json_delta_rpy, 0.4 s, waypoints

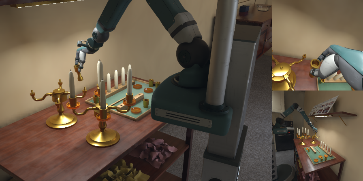R 661 -147 1024, 22 20 -95, 80 -59 6, 14, tips 15 27 124, 15 68 125, 6 45 63. Base. Camera -178 981 1503, 38 -83 -40, -90 -43 2

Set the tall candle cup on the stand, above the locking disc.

{"arm": {"position": {"x": 36.4, "y": 93.5, "z": 12.4}, "rotation": {"roll": 7.0, "pitch": -3.5, "yaw": 0.9}, "grip": 0.00, "thumb": {"thumb_x": 1.3, "thumb_y": 15.8, "thumb_z": -4.1}, "index": {"index_x": 2.2, "index_y": -15.8, "index_z": -4.2}, "middle": {"middle_x": 0.0, "middle_y": -0.2, "middle_z": 0.5}}}
